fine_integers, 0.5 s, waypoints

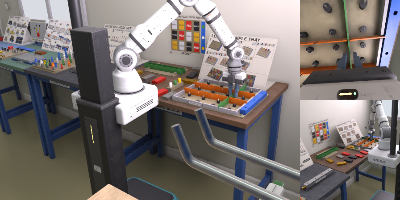R 434 -390 38, 0 0 -100, -3 -100 0, 20. Base. Camera -989 -978 673, 71 58 -40, 61 -79 -6
43365,-38974,3779,31378,-528,-31,2028,0,0,0

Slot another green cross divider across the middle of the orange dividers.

44976,-36546,9672,31417,260,71,2028,-15,0,1
